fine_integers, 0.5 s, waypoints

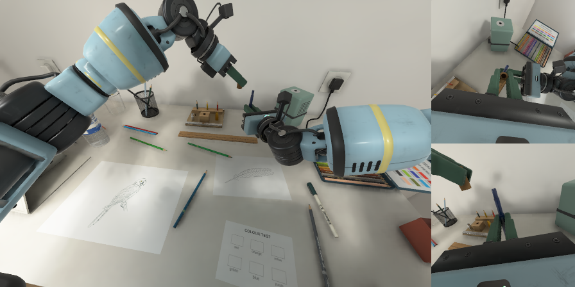R 704 -50 125, 94 34 -9, 34 -94 -2, 10. L 695 -9 218, 29 -69 -66, -92 -39 0, 15. Base. Camera 257 10 369, 73 9 -68, 12 -99 0
70381,-4985,12476,-21225,-3559,-19354,955,69492,-942,21775,20933,-13849,9420,1467,0,0,0

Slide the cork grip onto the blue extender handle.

70377,-4993,12463,-21221,-3563,-19352,0,68941,-1675,22433,20376,-14212,9393,0,-19,23,0
